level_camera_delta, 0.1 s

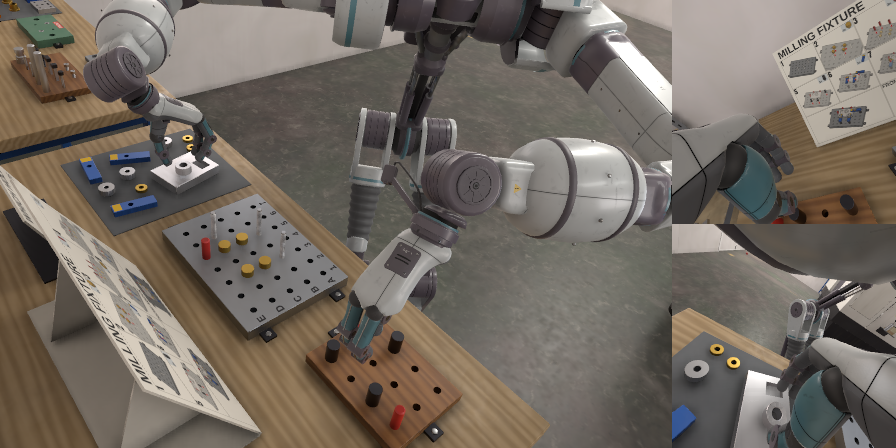R -268 687 1005, 1 100 1, 84 -2 54, 48, tips 21 24 153, 34 92 155, 9 92 154. L 116 600 472, -4 100 -3, 57 5 82, 23, tips 21 -36 154, 34 -80 155, 9 -79 155. Camera 755, 7 64 76, 99 -12 0

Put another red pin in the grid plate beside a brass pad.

R500500500500500500501t500500500i500500500m500499500 L534524468499486499499t500500500i500500500m500500500
